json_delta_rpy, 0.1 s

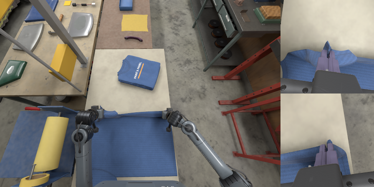R 380 -196 81, 37 0 -93, 0 -100 0, 4. L 373 266 171, 37 1 -93, 2 -100 -1, 4. Base. Head 0 69. Camera 216 0 900, 36 0 -93, 0 -100 0

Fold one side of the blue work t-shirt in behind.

{"right": {"position": {"x": -4.8, "y": -0.1, "z": -1.1}, "rotation": {"roll": 0.4, "pitch": -2.0, "yaw": 0.0}, "grip": 0.00}, "left": {"position": {"x": -8.3, "y": -0.6, "z": -3.2}, "rotation": {"roll": 0.2, "pitch": -1.7, "yaw": 0.1}, "grip": 0.00}}
